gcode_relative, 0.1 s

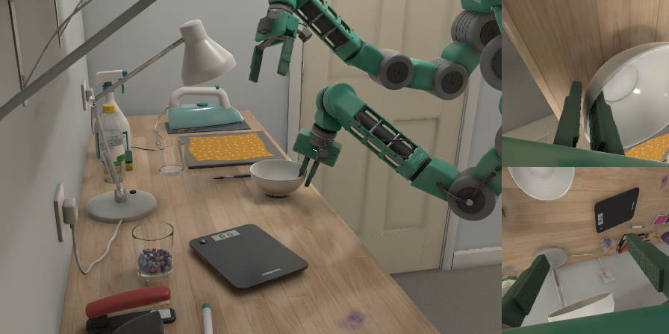R 527 127 1231, 7 52 -85, -74 60 31, 104. L 432 118 941, 31 -1 -95, 95 -4 31, 12. Base. Camera 264 1435 1494, 21 -91 -36, -97 -23 1

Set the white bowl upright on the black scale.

T2 G91 G1 X0.1 Y-0.1 Z11.6 A0.0 B0.0 C0.0 S0.3
